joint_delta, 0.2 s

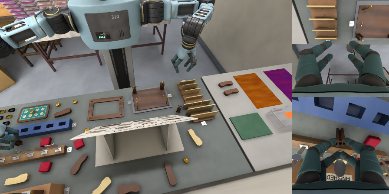R joints 80 72 -90 71 94 -68 -107, 523 -511 70, 19 5 -98, -26 97 0, 13, tips 19 -15 130, 19 15 131, -19 6 128, -19 -6 128. L joints 108 98 -98 138 -85 98 -50, 312 338 180, 0 0 -100, 0 -100 0, 39, tips 19 28 131, 19 -28 131, -19 -28 131, -19 28 131. Torso joints 675. Base. Camera 809 54 691, -56 10 -82, 18 98 -1

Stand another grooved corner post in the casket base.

R514506509509495477505487t500506498i500489496m500501500r500500500 L500500500500500500500499t500500500i500500500m500500500r500500499
